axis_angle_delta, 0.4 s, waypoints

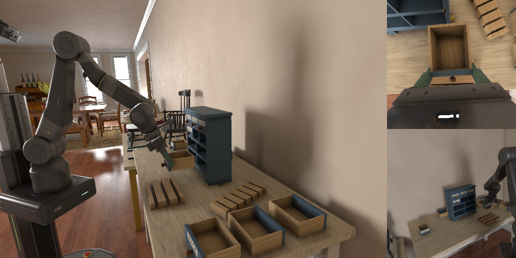R 548 177 938, 30 28 -91, 68 -74 0, 88. Base. Camera 975 -555 1252, -38 90 -21, 93 38 -4

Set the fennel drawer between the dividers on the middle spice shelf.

position: -6.1 14.1 6.1; rotation: 0.16 -0.24 0.96 3.8; gripper: 7.8
base: 0.0 0.0 0.0
